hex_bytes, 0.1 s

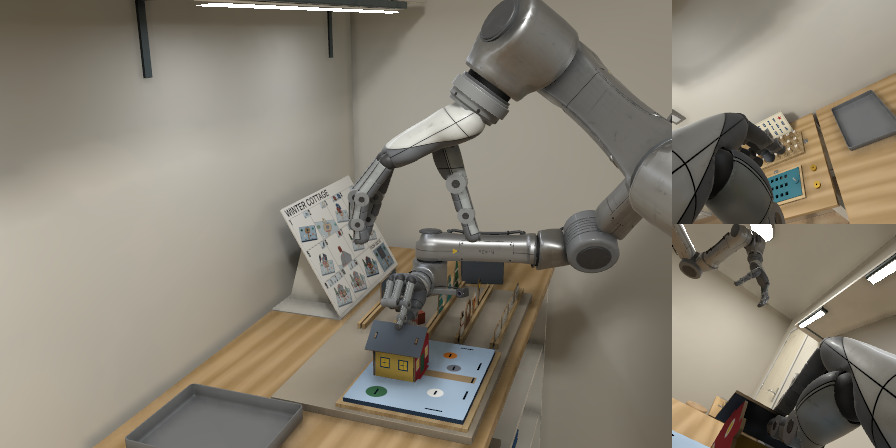R 102 538 1193, -33 53 -78, -30 -84 -45, 0, tips 17 41 134, 18 55 135, 7 48 70, -11 46 61. L 85 216 740, 0 100 0, 99 0 -13, 104, tips 9 10 133, 25 -112 135, 6 -113 135, -11 -113 131. Base. Camera 1465, -1 27 96, 100 3 0

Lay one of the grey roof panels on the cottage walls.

8077F17FC800800800FFF800800800800800800800800800800800800800800800800800800000800800800800800800800800800800800800800800800
